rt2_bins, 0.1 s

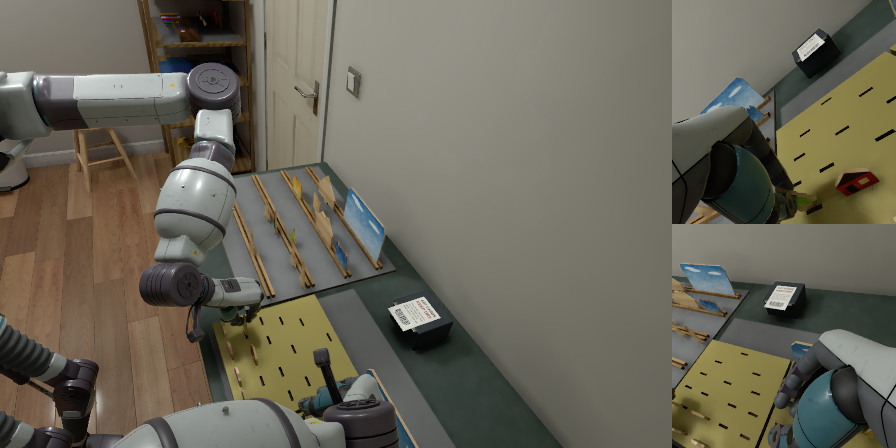R 748 -278 229, -53 39 -76, 82 46 -34, 19, tips 21 38 153, 30 78 154, 6 78 154. L 601 2 98, 2 22 -98, -87 -47 -12, 0, tips 21 -46 153, 25 -67 155, 9 -56 78. Base. Camera 684 -618 881, 13 77 -62, 99 -10 9

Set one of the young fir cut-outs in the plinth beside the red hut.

0 128 128 128 128 128 128 214 128 128 128 128 128 128 128 128 128 128 128 128 128 128 128 255 128 128 128 128 128 128 128 128 128 128 128 128
